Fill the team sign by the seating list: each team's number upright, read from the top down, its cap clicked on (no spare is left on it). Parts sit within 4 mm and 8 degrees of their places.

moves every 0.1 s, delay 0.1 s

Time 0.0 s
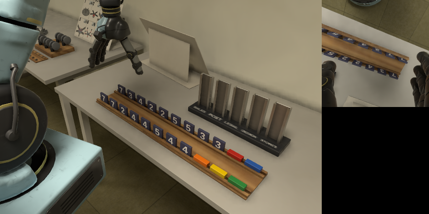C534 R459604475500600500410500543152t500408676i530590678m500590678r470590678e466454392

hold
Ri500503499r500503499
Ri500513494r500513494
Ri500520490r500520490
Ri500528483r500528483
Ri500522485r500522485
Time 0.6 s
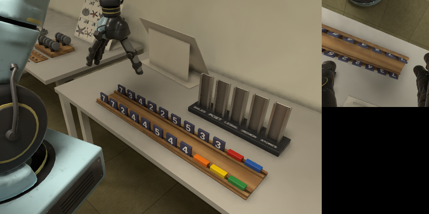C534 R459604475500600500410500543152t500408676i530606671m500590678r470606671e466454392

Ri500512491r500512491
Ri500506495r500506495
Ri500503497r500503497
hold
R501499501500501500500t500504500m500497500
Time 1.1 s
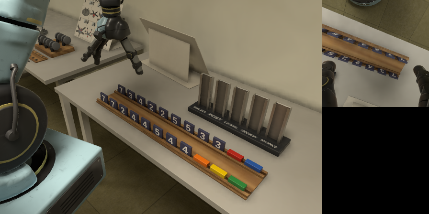C534 R459604475500600500410500543152t500407676i530623659m500590678r470623659e466454392

R504498503499503500500t500507500m500493500
R508497507499507500500t500510500m500490500
R512495511499511500500t500510499m500490499
R516493514498514501500t500510499m500490499
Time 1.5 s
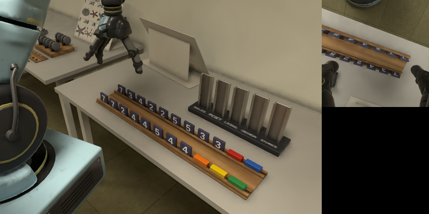C534 R460603477500600499412500547145t500414676i530621660m500583679r470621660e466455393

R519491516497517501500t500508500m500490500
R521491518497518501500t500507500m500490500
R521490519497519501500t500506500m500489500
R522490518497519501500t500507500m500489500
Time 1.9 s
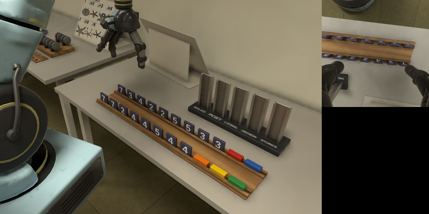C534 R468599483498600496426502567122t500425676i530621660m500570678r470621660e468457396

R522491518498519501500t500507500m500489500
R521491518498519501500t500508499m500489500
R520491517498519501500t500508500m500488500
R521491518498518502500t500509500m500488500
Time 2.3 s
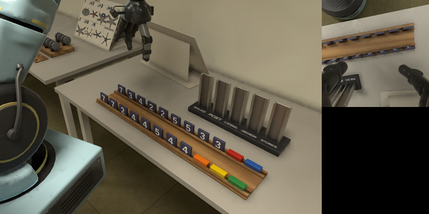C534 R477595491495600493449503586101t500432676i530621660m500557678r470621660e471461401

R521491518498518502500t500509500m500488500
R521491517498519502500t500509500m500488500
R520491517498519502500t500509500m500488500
R521491517499519503500t500509500m500488500
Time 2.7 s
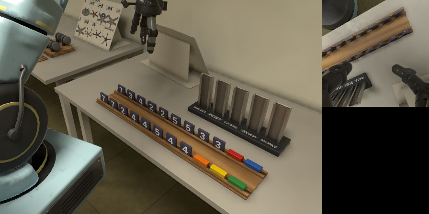C534 R486591499490599492475506597077t500442676i530621660m500542678r470621660e474466405

R521491517499519503500t500510500m500495500
R521491516499519502500t500511500m500495500
R520490517499518502500t500511500
R519491516500518503500t500512500m500498500
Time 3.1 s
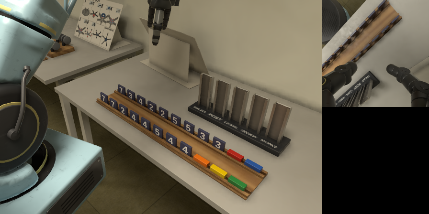C534 R495587506484598493504507600057t500453676i530621660m500533678r470621660e477471409

R520491516500519503500t500508500
R520491516500519503500t500506498i500502498m500489497r500502498
R520491516500519503500t500502500i500504497m500499500r500504497
R521491516500519503500t500504500m500502501
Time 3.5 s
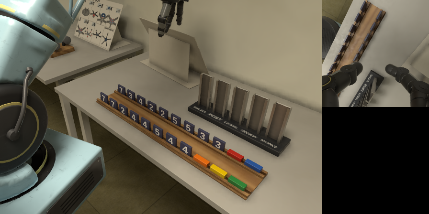C534 R503583514478598498531509595042t500463676i530621660m500529678r470621660e481476413

R520491515501519503500t500506499i500502498m500495499r500502498
R519491516501519503500t500503500i500502498m500503500r500502498
R519491516501519503500
R519491516501519503500
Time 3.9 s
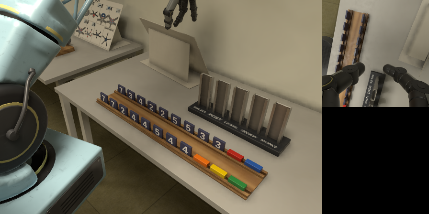C534 R512579521474596505557511582034t500468675i530624658m500525677r470624658e485481415

R519491515502519502500
R519491515502519502500
R519491515502518502500
R519492516502519502500
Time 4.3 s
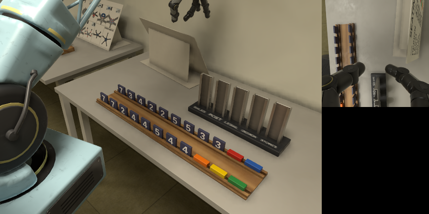C534 R520575528473595514577513562040t500467676i530625657m500530677r470625657e487485417

R519491515503519502500
R518490515503519502500
R519490515503519502500
R519492516503519502500
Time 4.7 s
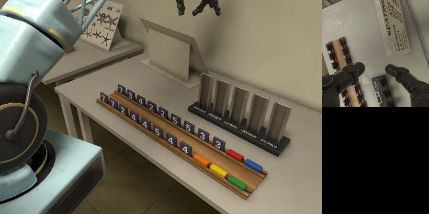C534 R529571535475594524591514538040t500467676i530625657m500530677r470625657e489488419

R519492516503519502500
R519491515503519501500
R518490516503519501500
R517490516503519501500
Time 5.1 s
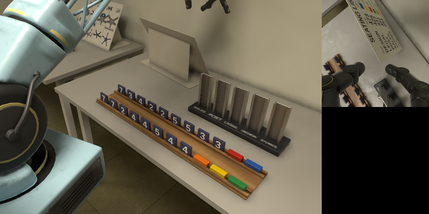C534 R537567542481592534598516511040t500467676i530625657m500530677r470625657e490491420

R518492516503519500500
R517492515503518500500
R515492513503516500500
R512494510503512500500
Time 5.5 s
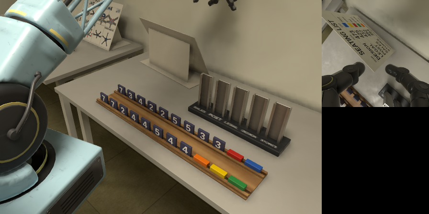C534 R545563549490591541597518484040t500467676i530625657m500530677r470625657e489494423

R508495507502508499500
R505497504501505499500
R502499502
R501500500501501500500
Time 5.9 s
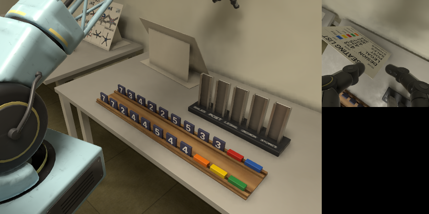C534 R549561552496589545594518471040t500467676i530625657m500530677r470625657e489496424

R500500500
hold
R499502498499499500500t500503500m500497500
R497506494499497499500t500504500m500494500
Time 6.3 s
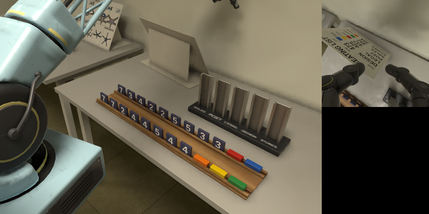C534 R549561553497589545594518470040t500467676i530625657m500530677r470625657e488495424

R493512488498494499500t500504500m500496500
R489517482496491499500t500504500m500496500
R485524477494488498500t500504500m500496500
R482530472493485497500t500504500
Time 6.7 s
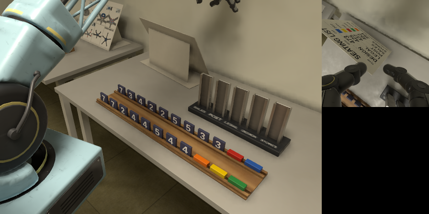C534 R546566548494591542596516478031t500471676i530625657m500526677r470625657e488492422

R480532470493484496500t500501500m500500501
R480533469493483496500t500507498i500497503m500491497r500497503
R480533469493483496500t500501500i500500501m500499500r500500501
R480532470493484495500t500503500m500495499
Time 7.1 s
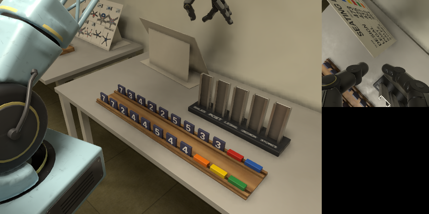C534 R538580535491595531600509500024t500475675i530625657m500522678r470625657e485485418

R480532469493484495500t500509497i500497502m500486495r500497502
R480533469493483494500t500500501i500500499m500499500r500501499
R481534469494484494500i500503497m500506502r500503497
R480534469495484494500i500505496m500510504r500503497
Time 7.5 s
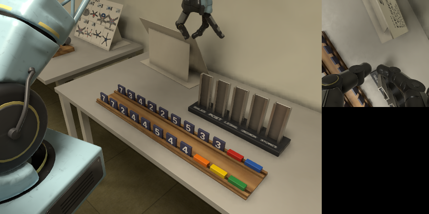C534 R529595521493598520597502525007t500481674i530619662m500512674r470620661e482480416

R479534469495484494500r500504496
R479534469495484493500i500504496r500504496
R479535468496484493500i500502498r500503497
R480535468496484493500i500501499r500503497
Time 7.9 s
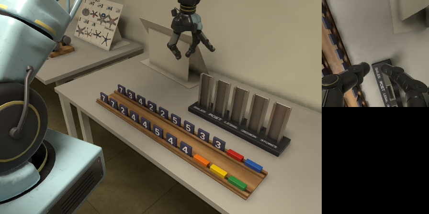C534 R521610508498599513588496548021t500477676i530624658m500521678r470621661e477476414

R480535468497485493500
R479535468498485493500r500503497
R480535468498489494500
R480535468499494497500r500503497
